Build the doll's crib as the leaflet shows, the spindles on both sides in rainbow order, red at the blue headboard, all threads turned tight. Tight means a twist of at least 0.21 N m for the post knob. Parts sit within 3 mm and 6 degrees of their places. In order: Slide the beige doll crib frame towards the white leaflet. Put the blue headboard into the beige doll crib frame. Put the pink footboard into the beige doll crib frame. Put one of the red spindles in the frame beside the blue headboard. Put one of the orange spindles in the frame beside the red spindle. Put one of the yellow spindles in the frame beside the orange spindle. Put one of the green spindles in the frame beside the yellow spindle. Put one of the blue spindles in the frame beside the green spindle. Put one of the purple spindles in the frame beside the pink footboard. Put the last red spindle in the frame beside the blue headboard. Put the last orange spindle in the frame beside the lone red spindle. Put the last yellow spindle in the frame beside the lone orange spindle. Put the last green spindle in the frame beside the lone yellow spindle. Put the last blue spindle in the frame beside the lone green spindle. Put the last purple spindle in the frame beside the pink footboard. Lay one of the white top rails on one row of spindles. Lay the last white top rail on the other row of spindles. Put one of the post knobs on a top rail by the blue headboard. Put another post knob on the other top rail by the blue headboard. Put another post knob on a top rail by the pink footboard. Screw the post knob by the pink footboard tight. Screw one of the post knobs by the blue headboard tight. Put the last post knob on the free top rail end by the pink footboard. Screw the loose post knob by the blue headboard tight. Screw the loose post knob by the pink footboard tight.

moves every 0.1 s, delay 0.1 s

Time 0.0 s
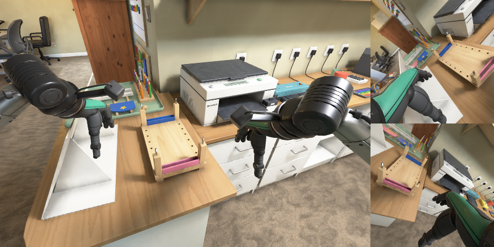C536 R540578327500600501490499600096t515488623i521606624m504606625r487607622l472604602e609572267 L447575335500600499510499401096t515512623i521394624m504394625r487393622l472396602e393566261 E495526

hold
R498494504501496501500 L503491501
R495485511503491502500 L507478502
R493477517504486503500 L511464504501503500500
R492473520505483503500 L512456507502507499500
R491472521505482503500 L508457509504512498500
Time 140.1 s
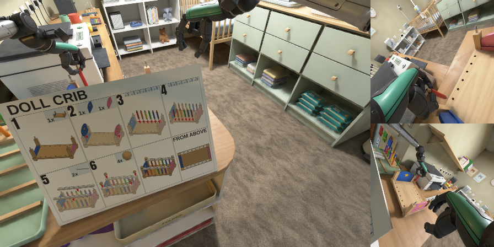C545 R501551373475596516419471550034t515522624i524571625m506571625r490540566l479539560e573524282 L397584400500600500485500401003t518466606i518442608m506455563r490457556l478458551e404527294 E511534

hold
hold
hold
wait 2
L500500500
L503502499
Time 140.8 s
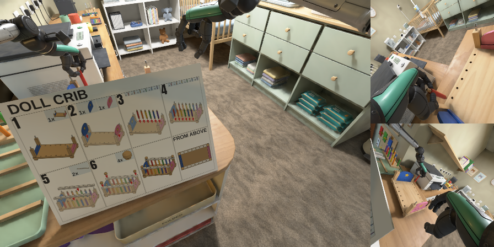C545 R501550372475596516419470550034t515522624i524571625m506571625r490540566l479539560e573524282 L397584400500600500485500401003t518466606i518442608m506455563r490457556l478458551e404527294 E511534

L508506497
L510507495
L508506496e496494496
L505502498
hold
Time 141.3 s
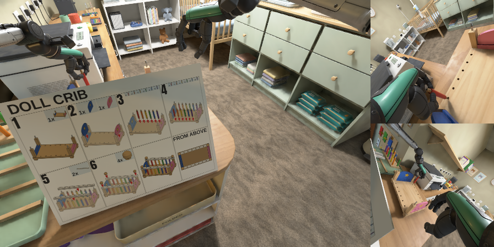C545 R501550372475596516419470550034t515522624i524571625m506571625r490540566l479539560e573524282 L401586398500600500485500401003t518466606i518442608m506455563r490457556l478458551e402525292 E511534

hold
hold
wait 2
L500501499
L500503499
L499504499i502507496
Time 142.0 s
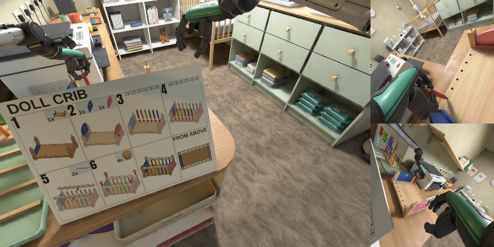C545 R501550372475596516419470550034t515522624i524571625m506571625r490540566l479539560e573524282 L401587398500600500485500401003t518466606i518442608m506455563r490457556l478458551e402525292 E511534

L499504499
L500504500
L500504500
hold
L500501499
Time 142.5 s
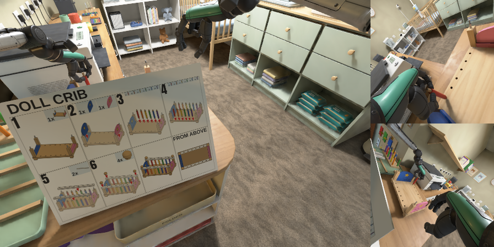C545 R501550372475596516419470550034t515522624i524571625m506571625r490540566l479539560e573524282 L401589398500600500485500401003t518466606i520443608m506455563r490457556l478458551e402526292 E511534

hold
hold
hold
L500502500
L500504500
L500506500
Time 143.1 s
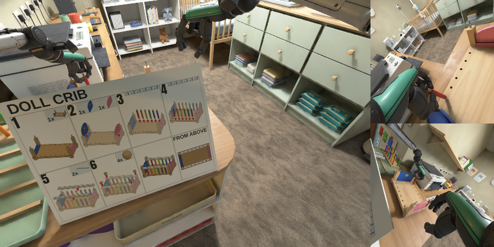C545 R501550372475596516419470550034t515522624i524571625m506571625r490540566l479539560e573524282 L401590398500600500485500401003t518466606i520443608m506455563r490457556l478458551e402526292 E511534

L500505500
L500503500
L500501500
hold
L501501499
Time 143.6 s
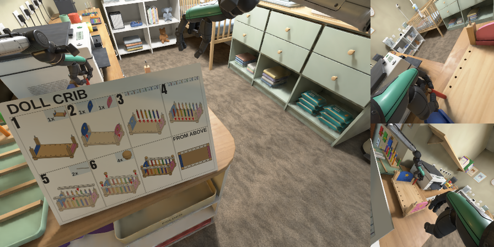C545 R501550372475596516419470550034t515522624i524571625m506571625r490540566l479539560e573524282 L401592398500600500485500401003t518466606i520443608m506455563r490457556l478458551e402527292 E511534

hold
L500501500
hold
hold
hold
Lt500498499i500503498
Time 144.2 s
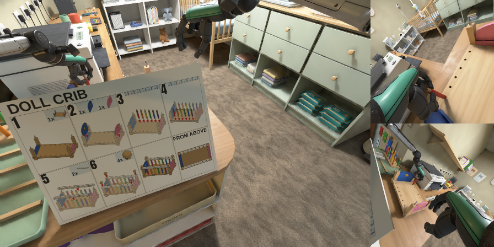C545 R501550372475596516419470550034t515522624i524571625m506571625r490540566l479539560e573524282 L401592398500600500485500401003t518466606i520443608m506455563r490457556l478458551e402527292 E511534

Lt500499500i500501500
Lt500501500i500499500
Lt500502500i500498500
Lt500503501i500498500
Lt500504501i500497500
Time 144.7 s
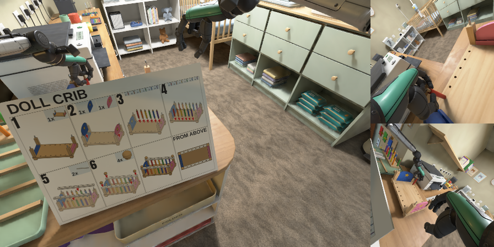C545 R501550372475596516419471550034t515522624i524571625m506571625r490540566l479539560e573524282 L401592398500600500485500401006t517468607i519440608m506455563r490457556l478458551e402527292 E511534

Lt499508500i499491500m500501504r500501504l501502502
Lt499506499i498491499m500500506l500501503
Lt500503499m500500506r500502507l500502505
Lm500500505l500501504
Lm500501504r500500503
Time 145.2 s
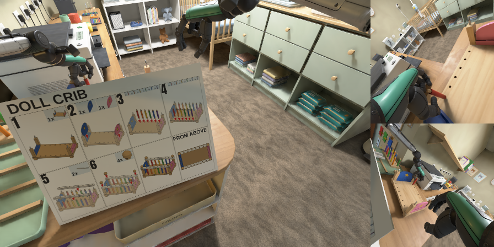C545 R501550372475596516419470550034t515522624i524571625m506571625r490540566l479539560e573524282 L401592398500600500485500401017t517475606i517431608m506455571r490459563l478461557e402527292 E511534

L500499499m500501504r500500502l501500502
Lr500500502
Ll500500502
L500487500
L500466500l500500501
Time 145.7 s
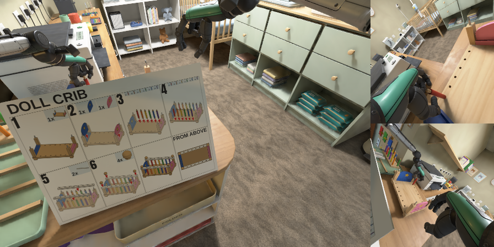C545 R501550372475596516419471550034t515522624i524571625m506571625r490540566l479539560e573524282 L401591398500600500485500401017t517475606i517431608m506456574r490459565l478461559e402527292 E511534

L498450498501498500500
L494448494500495500500r500501501
L488460488500491499500
L482477483500486499500
L478492479500483499500
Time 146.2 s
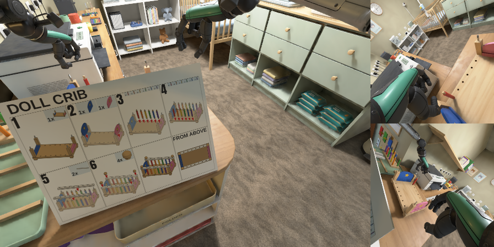C545 R501550372475596516419470550034t515522624i524571625m506571625r490540566l479539560e573524282 L396570394500600501497501400017t517475606i517431608m506456574r490460566l478461559e397516286 E511534

L476499479499482499500
L476501479499481500500
L476502478499481500500
L477502478500481500500
L476502478500481499500
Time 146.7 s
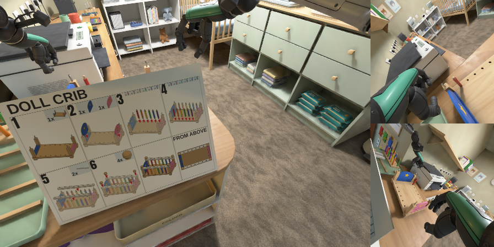C545 R501550372475596515419470550034t515522624i524571625m506571625r490540566l479539560e573524282 L384571383500600500530500405017t517475606i517431608m506456574r490460566l478461559e390512275 E511534

L476502479500481500500
L476503479499482500500
L477503478499482500500
L476503478499481499500e493498486
L476502478500481500500e494497489
